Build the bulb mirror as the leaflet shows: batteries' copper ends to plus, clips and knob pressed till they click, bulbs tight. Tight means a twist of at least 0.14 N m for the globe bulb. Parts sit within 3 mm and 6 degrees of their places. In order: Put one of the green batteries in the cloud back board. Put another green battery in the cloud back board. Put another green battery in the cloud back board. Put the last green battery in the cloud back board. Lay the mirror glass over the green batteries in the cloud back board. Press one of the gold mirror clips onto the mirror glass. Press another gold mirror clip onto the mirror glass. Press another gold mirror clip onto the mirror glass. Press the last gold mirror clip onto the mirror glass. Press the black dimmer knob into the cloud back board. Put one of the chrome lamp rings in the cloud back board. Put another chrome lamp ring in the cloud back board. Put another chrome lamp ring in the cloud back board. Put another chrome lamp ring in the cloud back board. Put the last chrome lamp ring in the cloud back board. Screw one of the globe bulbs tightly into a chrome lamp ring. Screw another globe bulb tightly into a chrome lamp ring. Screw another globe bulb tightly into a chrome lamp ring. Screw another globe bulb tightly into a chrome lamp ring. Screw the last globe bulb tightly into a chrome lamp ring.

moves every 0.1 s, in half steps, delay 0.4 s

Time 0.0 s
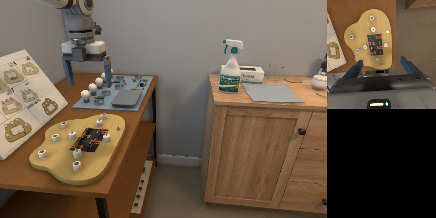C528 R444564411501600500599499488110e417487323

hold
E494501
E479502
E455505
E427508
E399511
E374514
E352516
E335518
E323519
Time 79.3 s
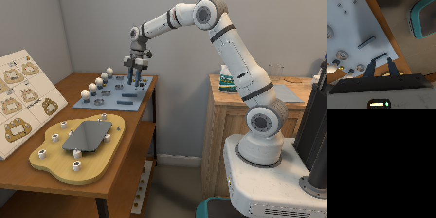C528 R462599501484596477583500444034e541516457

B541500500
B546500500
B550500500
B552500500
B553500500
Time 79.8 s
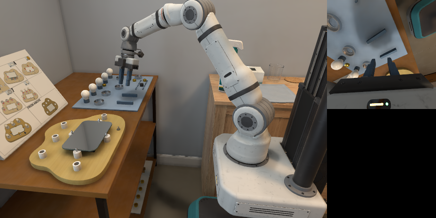C528 R449599502484596477583500444034e530516458

B552500499
B549500499
B544500499
B539500499
B532500499
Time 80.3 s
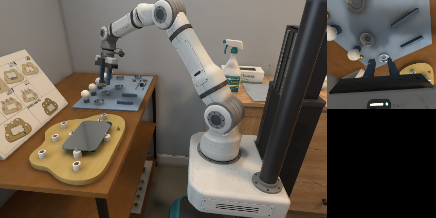C528 R424599506484596477583500444034e505516461

B524500499
B516500499
hold
hold
hold
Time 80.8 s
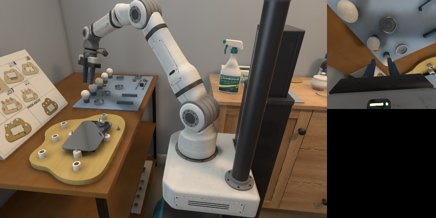C528 R404599508484596477583500444034e484516464

hold
hold
hold
R498504505 B500500500
R496512510
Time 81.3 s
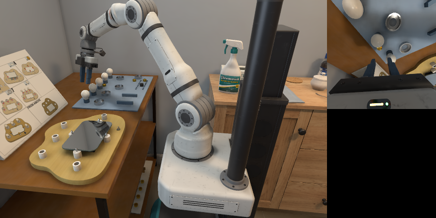C528 R402599509484596477583500444034e480516464

R495518509
R499518503
hold
R500504500
hold
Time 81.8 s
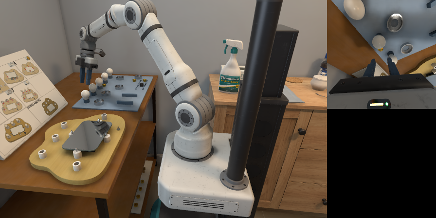C528 R401601510484596477583500444034e479517465

hold
R497520499
R497540499
R497558499
R500560500
R502552499
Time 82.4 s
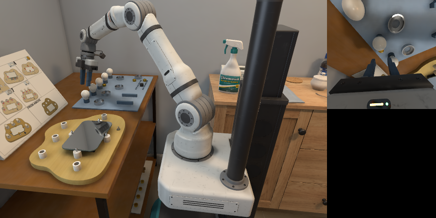C528 R401603510484596477583500444034e478518466

R500536500
R500516500
hold
hold
R500500500500500500466
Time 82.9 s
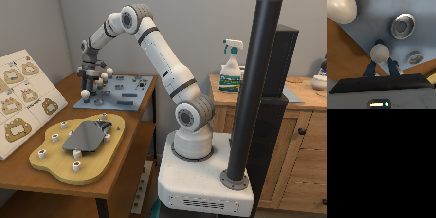C528 R400616510484596477583500444034e475521468

hold
hold
hold
hold
hold
hold
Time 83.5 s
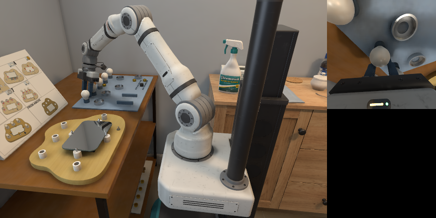C528 R400618510484596477583500444027e475522469

hold
R502478499
R502452499
R504418494
R507404482500498500500
R526420443500496500500
R546454404500494500500
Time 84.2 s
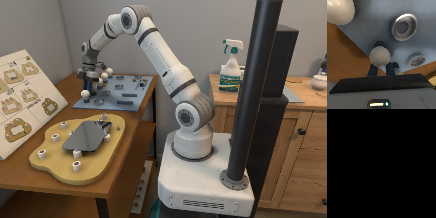C528 R400616510484596477583500444020e475521468

R558482380499492498500
R561494377499490498500
R561500377499490498500
R563500373500490500500
R562500374500490500500
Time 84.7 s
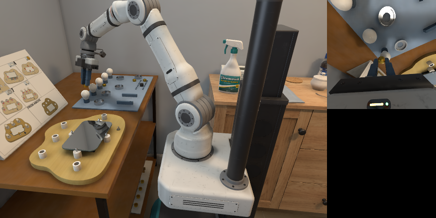C528 R405598500484596477584501446020e484511458

R562502374497492499500
R562502374497492499500
R561502377499490498500
R553508390499492498500
R543520412497494499500
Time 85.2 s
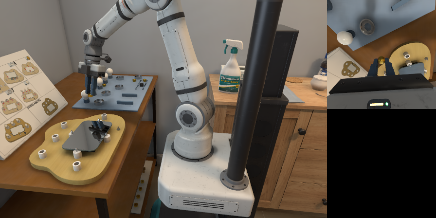C528 R421597468486596477589501453020e501498440

R526532448498496501500
R510536478
R501526497
hold
hold
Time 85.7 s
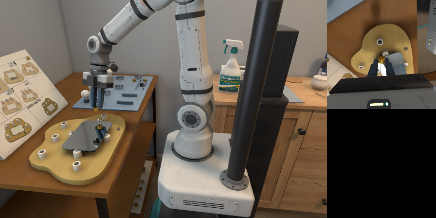C528 R435600440489596475591500459020e517494428

hold
hold
R499502498
R499506498
R499510498
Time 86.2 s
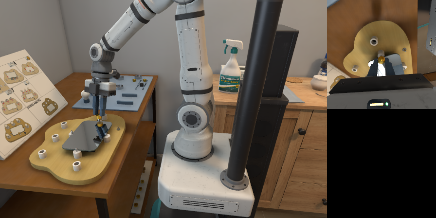C528 R437605437489596475592500460020e516494428

R500514500
R500518500
R500520500
R500518500
R500520500
R500522500
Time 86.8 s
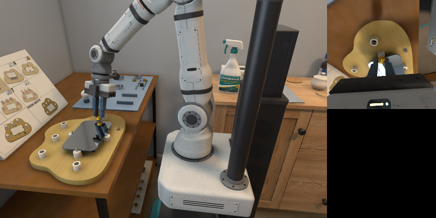C528 R436606437488596475592501460020e515494428

R500520500
R501514502
R501506502
R501504502
hold
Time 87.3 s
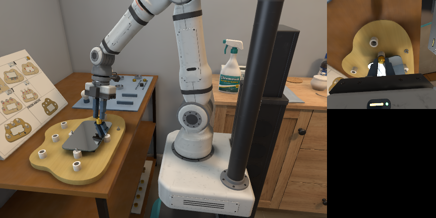C528 R436608437488596474592501460020e513494429

hold
R500500500500500500500
hold
hold
hold
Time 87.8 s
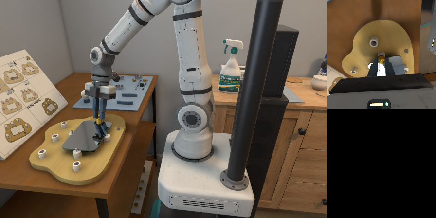C528 R436608437488596474592501460020e514495428

R500500500500500500511
R500502500499500498500
R501502502
hold
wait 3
R500478500
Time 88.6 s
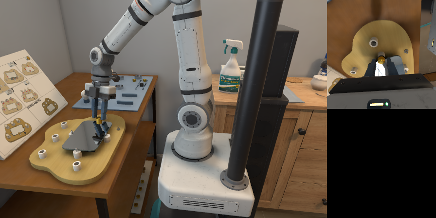C528 R436608437489596474592500460031e514495429

R500458504
R494450537
R485462576500498500503
R475480610
R473492626502496499500
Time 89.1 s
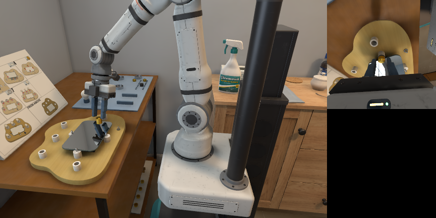C528 R436605437489596474592500460031e514495428

R473498635502496499500
R474500637500496500500
R474502637
R474502637502496499500
R472502638
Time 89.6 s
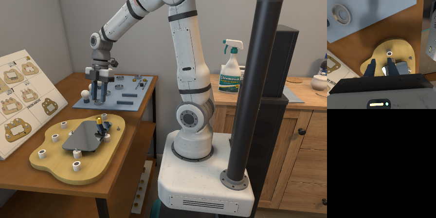C528 R431598460490596474593500462034e510496433

R472500638503496501500
R472500640
R474500637501498502500
R472502638500496500500
R472502638
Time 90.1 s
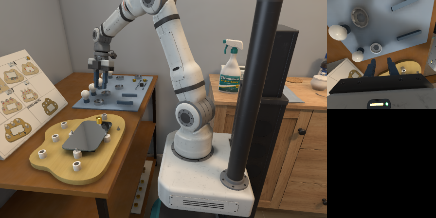C528 R424599495491596474594499465034e496503451

R472502638502496499500
R473504635
R476518617501498502500
R482534590501498502500
R489542550
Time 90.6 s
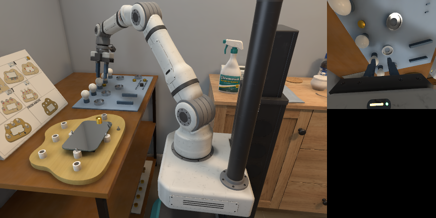C528 R418599530492596474595499467034e484519474

R495542519
R498526501
R499510498
hold
hold
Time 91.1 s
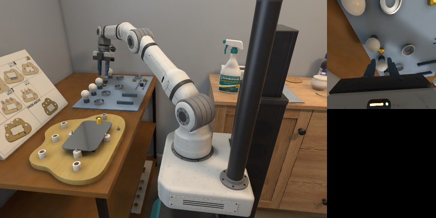C528 R413605552492596474595500469034e475545493

R501514497
R501528497
R501538497
R501538497
R502532499
R500524500
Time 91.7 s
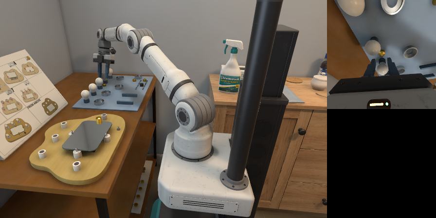C528 R413608552491596474595500469034e475545493

R500514500
hold
R500500500
R500498500500500500467
R500500500
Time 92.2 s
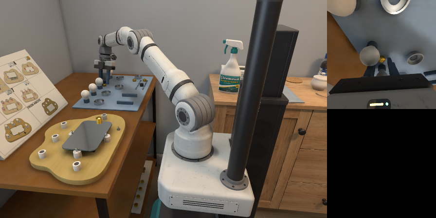C528 R413617552492596474595500469034e475546494

hold
hold
hold
hold
hold
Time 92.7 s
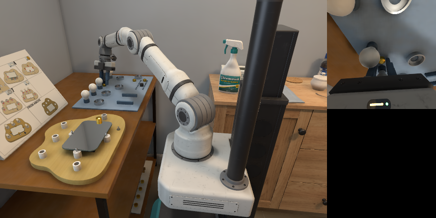C528 R413618551491596474595500469022e475546494

hold
R500480500
R500454500
R499418494
R500402480
R502420438500498500500
R504454396
R505480368499496498500
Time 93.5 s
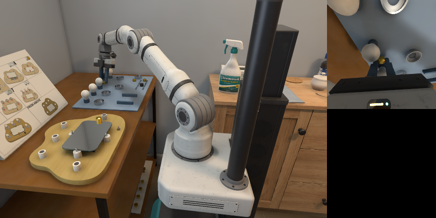C528 R413612551491596474595500469021e475545493

R504492361
R504500361500496500500
R504500361498496501500
R505500363498496501500
R505500363499496498500
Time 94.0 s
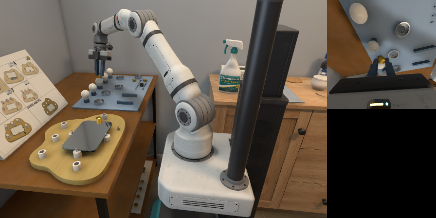C528 R414598530492596474596500471021e479526479

R505498363499496498500
R504498361500496500500
R503500364498496501500
R504498361498496501500
R503500364497496499500
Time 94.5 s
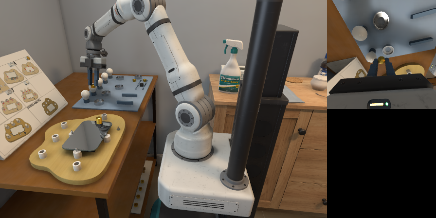C528 R415598495493596474597500474021e487509458

R503500364
R503500364499496498500
R503498364500496500500
R502498362498496501500
R502500367498496501500
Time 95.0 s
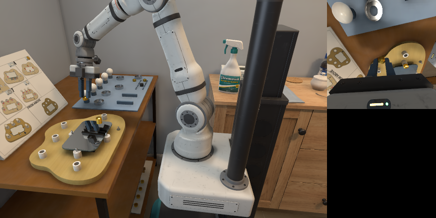C528 R416598460494596474597500477021e495501441

R501508380
R501516400
R501528441498498501500
R499536477
R497526499
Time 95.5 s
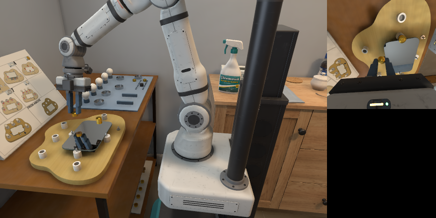C528 R417598426495596474598500481021e502497429

R498510501
hold
hold
hold
R500502500
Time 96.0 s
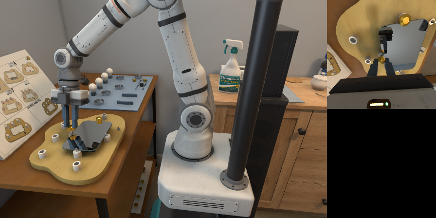C528 R418605415495596473598500482021e500498426

R499506498
R499510498
R500514500
R500516500
R500518500
R500518500
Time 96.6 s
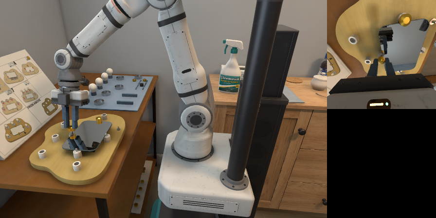C528 R418605415495596473598500482021e499498426

R500522500
R500522500
R500520500
R500512500
R501504502
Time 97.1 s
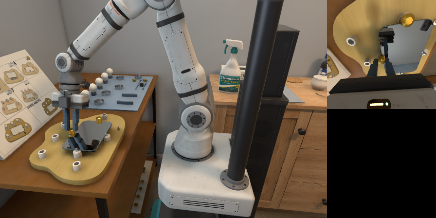C528 R418608415494596473598501482021e498498426

hold
R501502502
hold
hold
R500500500500500500500
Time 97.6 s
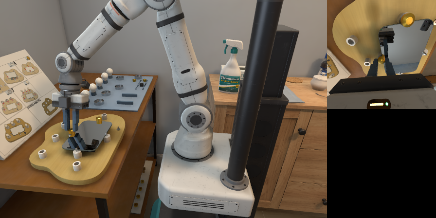C528 R418608415494596473598501482021e498498426

hold
hold
hold
R500500500500500500510
hold
R500502500501500497500
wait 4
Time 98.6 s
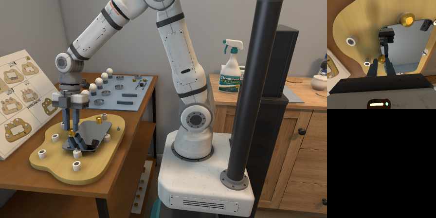C528 R418608415494596473598501482027e498498426

hold
R501476502
R503454507
R511450541
R520464578500500500503
R527480615
R531492630
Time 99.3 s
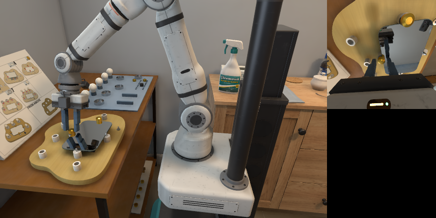C528 R417607415496596473598499482031e498498426

R534500636
R534502637
R534502637
R533502640
R533502640
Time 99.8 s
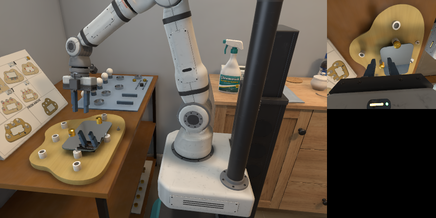C528 R422599436495596473598500482034e504497430

R533500640
R533500640
R533502640
R535502639
R533502640503500501500
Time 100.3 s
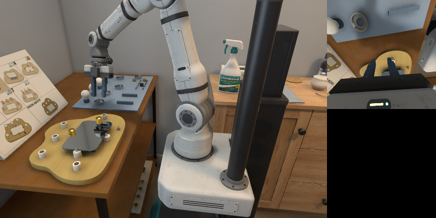C528 R431599471495596472598500482034e503498441

R533502640
R533502640
R533502640
R533500640500500500500
R533502640
